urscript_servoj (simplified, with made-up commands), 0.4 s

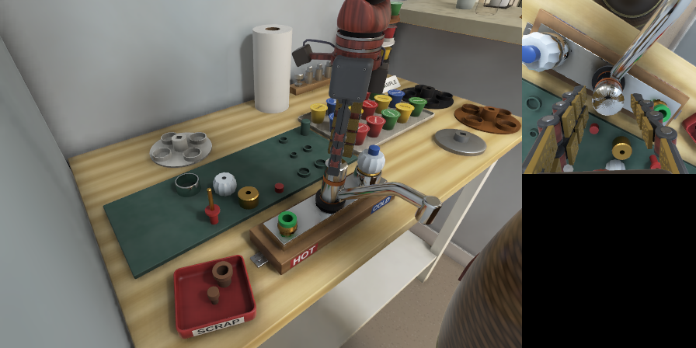R joints -11 0 39 111 0 29 159, 444 83 166, 0 0 -100, -52 85 0, 54. Torso joints 414. Camera 174 451 471, 63 -46 -62, -60 -80 -2
servoj([-0.1944, -0.0020, 0.6865, 1.9356, 0.0010, 0.5126, 2.7832])
rq_move(151)
set_torso([0.414])

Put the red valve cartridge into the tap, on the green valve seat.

servoj([-0.2839, 0.0733, 0.6434, 1.8271, 0.0025, 0.5898, 2.1274])
rq_move(201)
